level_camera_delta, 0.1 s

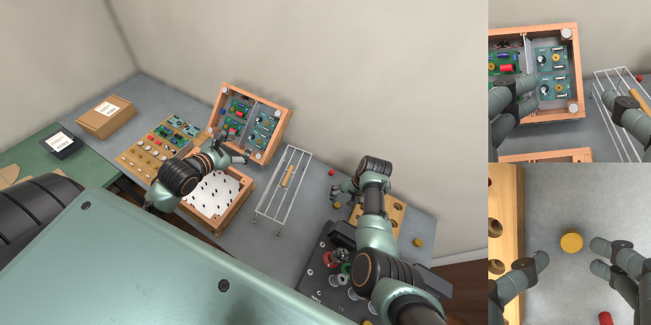R 389 745 322, 0 100 0, -91 0 42, 37, tips 0 -28 146, 12 26 147, -12 27 146. L -16 488 401, 57 38 73, 76 10 -64, 59, tips 0 39 146, 12 -37 147, -12 -37 147. Base. Camera 1608, 0 83 56, 100 0 0

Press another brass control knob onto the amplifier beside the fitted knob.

R500526500500500500501t500500500i500500500m500499500 L500500500500500500501t500500501i500500500m500500500
